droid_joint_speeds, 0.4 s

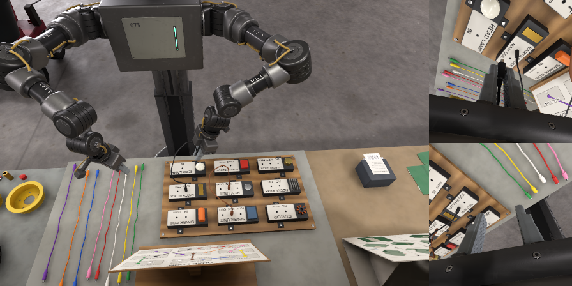R joints 102 18 -117 85 -62 27 9, 546 -133 248, -18 18 -97, -50 -86 -6, 44. L joints 97 35 -118 118 -43 -7 97, 473 140 203, 10 -37 -92, 95 31 -2, 11. Torso joints 903. Base. Camera 1060 174 1032, -61 3 -79, 5 100 0

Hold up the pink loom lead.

[-0.27, 0.24, -0.39, 0.37, 0.36, -0.75, -0.63, 0.60, -0.19, 0.71, -0.19, 0.04, 0.28, 0.20, -1.21, 1.00, 0.008, 0.000, 0.000, 0.000]
